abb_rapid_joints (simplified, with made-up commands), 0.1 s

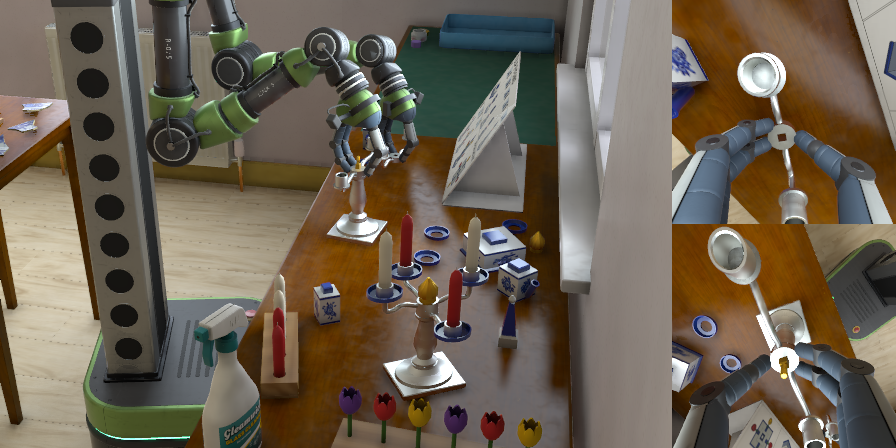R joints 2 -11 137 -22 -92 -152, 404 -275 869, 1 0 -100, -79 62 -1, 24, tips 0 -22 145, 12 20 146, -12 18 146. L joints -22 6 102 18 -72 152, 511 17 767, 0 1 -100, 65 -76 0, 22, tips 0 19 145, 12 -19 147, -12 -20 147. Torso joints 551. Base. Camera 291 -1853 1578, 4 88 -47, 100 -5 0
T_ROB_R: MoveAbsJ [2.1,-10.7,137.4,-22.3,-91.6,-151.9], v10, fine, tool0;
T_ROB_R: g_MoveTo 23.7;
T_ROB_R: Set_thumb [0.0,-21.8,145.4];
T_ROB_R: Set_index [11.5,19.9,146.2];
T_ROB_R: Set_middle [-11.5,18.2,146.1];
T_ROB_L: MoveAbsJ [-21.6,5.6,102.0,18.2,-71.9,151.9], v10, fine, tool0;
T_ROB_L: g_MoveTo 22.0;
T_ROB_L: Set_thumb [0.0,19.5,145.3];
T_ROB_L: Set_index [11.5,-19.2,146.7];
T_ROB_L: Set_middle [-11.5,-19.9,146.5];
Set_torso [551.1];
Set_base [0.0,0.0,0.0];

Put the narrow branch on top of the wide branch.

T_ROB_R: MoveAbsJ [2.0,-9.7,138.4,-22.4,-93.6,-152.5], v40, fine, tool0;
T_ROB_R: g_MoveTo 28.5;
T_ROB_R: Set_thumb [0.0,-24.8,145.4];
T_ROB_R: Set_index [11.5,22.9,146.2];
T_ROB_R: Set_middle [-11.5,21.2,146.1];
T_ROB_L: MoveAbsJ [-24.3,8.6,106.8,21.4,-81.4,148.5], v300, fine, tool0;
T_ROB_L: g_MoveTo 7.3;
T_ROB_L: Set_thumb [0.0,6.3,140.7];
T_ROB_L: Set_index [11.5,-7.5,142.9];
T_ROB_L: Set_middle [-11.5,-10.2,143.7];
Set_base [-0.1,-0.2,0.0];
